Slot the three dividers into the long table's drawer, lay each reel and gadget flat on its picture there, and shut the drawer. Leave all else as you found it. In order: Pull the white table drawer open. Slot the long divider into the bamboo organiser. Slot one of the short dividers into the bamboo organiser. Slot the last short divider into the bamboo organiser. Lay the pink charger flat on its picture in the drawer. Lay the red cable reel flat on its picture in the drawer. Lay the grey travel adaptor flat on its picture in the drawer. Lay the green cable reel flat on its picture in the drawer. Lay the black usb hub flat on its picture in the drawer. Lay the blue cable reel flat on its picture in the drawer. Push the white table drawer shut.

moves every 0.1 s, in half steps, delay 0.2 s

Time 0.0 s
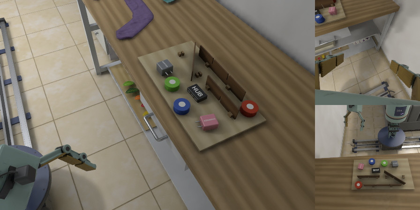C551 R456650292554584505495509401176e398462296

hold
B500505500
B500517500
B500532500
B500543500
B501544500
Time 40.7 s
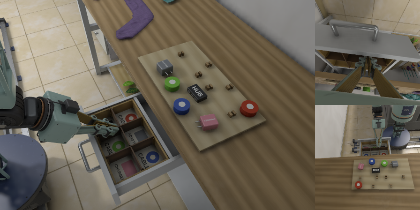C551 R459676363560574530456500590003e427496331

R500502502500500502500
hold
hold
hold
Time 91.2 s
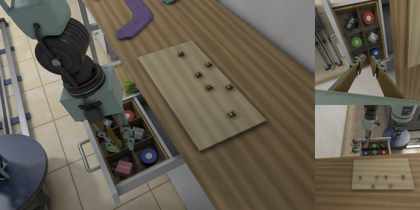C551 R472657339525597493596475510028e411465355

R427508496507470483500
R421512495510472481500
R419516495514474481500
R421526495520478480500
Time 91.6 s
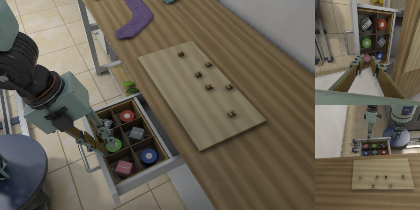C551 R458657338538593501588464531028e405463344

R423536497522484480500
R432546498524490482500
R446562503521494484500
R466574505517496490500
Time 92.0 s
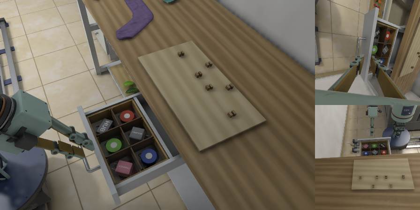C551 R442661337550585517576447539028e403472320

R493570509
R511554511504498500492
R521540512
R519528508
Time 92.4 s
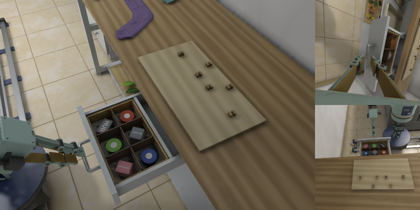C551 R434675338556578528569437535028e407493299

R510514505
hold
hold
R500500500500500500480
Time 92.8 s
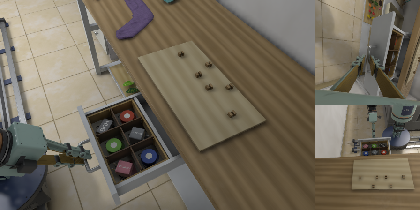C551 R438681340556578529570437535020e412500300

hold
hold
hold
hold
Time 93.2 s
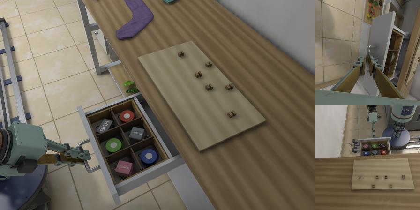C551 R438681340556578529569437536011e412500300

hold
R517500509
R536500517502502498500
R563500531
R580500539504502496500
R595500548503502494500
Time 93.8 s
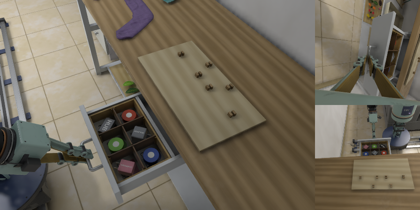C551 R441681341556578529569437535011e414500303

R595500548503500492500
R594500546503500492500
R594500546503502492500
R594500546503502492500
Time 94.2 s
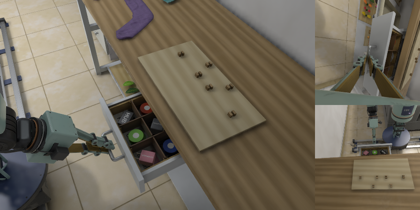C551 R459681350558576530568435535011e423499318

R592500546505502492500
R586500541
R575500535503502494500
R554500525
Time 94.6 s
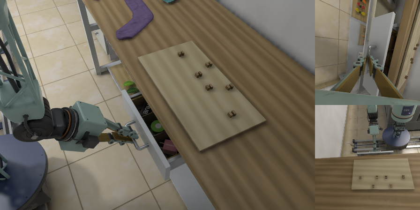C551 R478681360560574531566432533011e431501333

R540500519503502494500
R529500513
R525500510
R514500505
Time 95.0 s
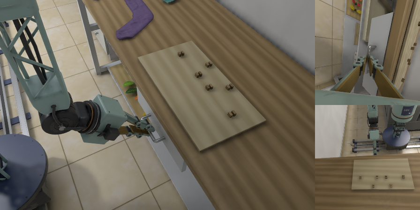C551 R490681367562572532564431533011e434502341

hold
hold
R508500501
R504500498502502498517
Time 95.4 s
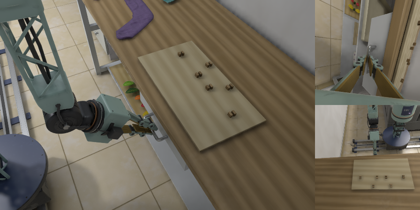C551 R492681368562572532564430533011e435502342

hold
hold
hold
hold
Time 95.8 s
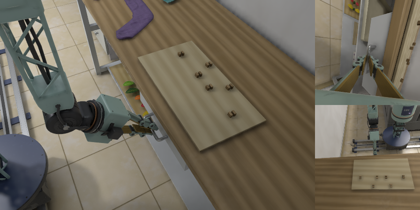C551 R493681368563571532563430532019e435503342

hold
hold
hold
R490490495
R479478490
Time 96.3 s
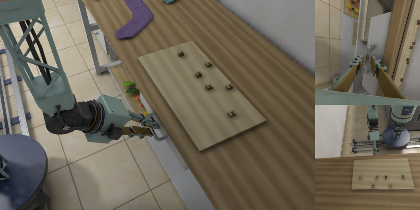C551 R493681367563571532563429532028e435503342

R464462483
R454452478
R443444473
R439442467500500500540
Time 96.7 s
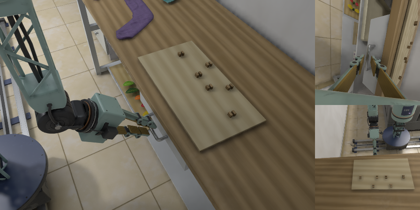C551 R489677365563571532563429532028e432499340

R443448469500498500540
R447452473502498500540
R460466479502498502537
R473478486
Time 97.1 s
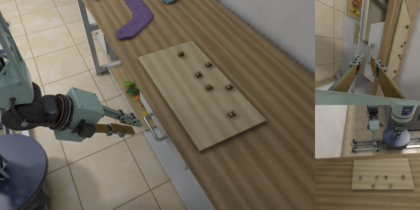C551 R476665359564571531563429532033e422487333

hold
R498498498
hold
R500498500500500500500
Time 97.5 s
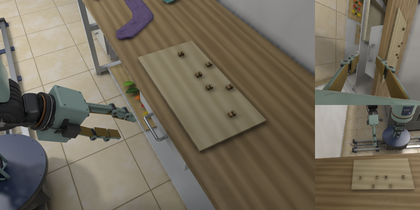C551 R470660356563571532563429532070e416482329

hold
R500500500
hold
hold
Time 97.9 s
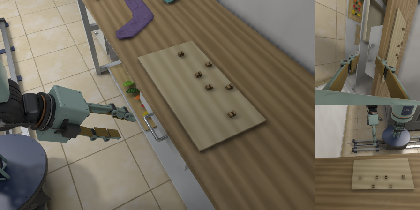C551 R470659356563571532563429532070e416482329

hold
hold
hold
hold
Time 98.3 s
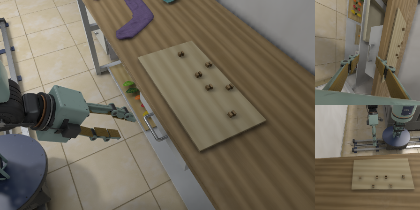C551 R470660356563571532563429532070e416482329

hold
hold
hold
hold
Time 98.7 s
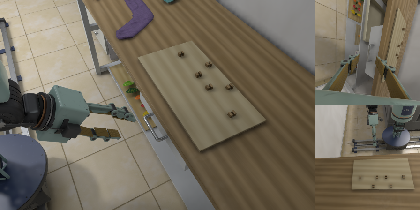C551 R470660356563571532563429532070e416482329

done
